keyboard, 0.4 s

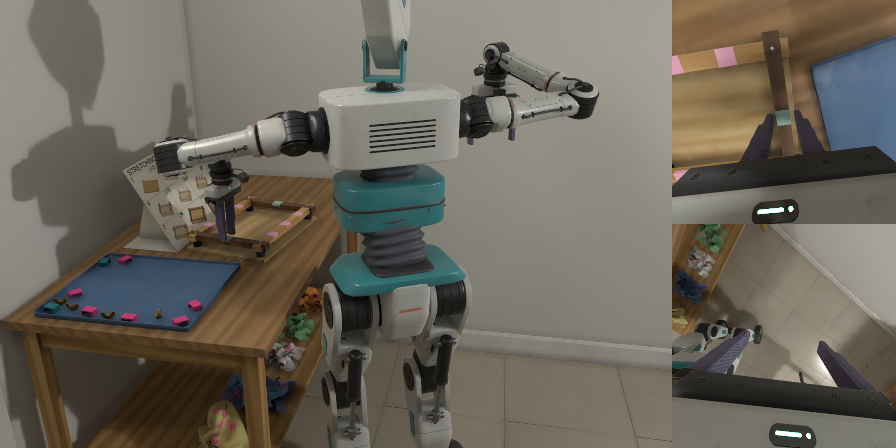R 467 546 2025, 0 100 0, 97 0 25, 128. L -357 790 1897, -1 100 0, -39 0 -92, 38. Base. Camera 1623, -1 38 93, 100 3 0

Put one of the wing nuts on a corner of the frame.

L> a12 r29 s40 q12
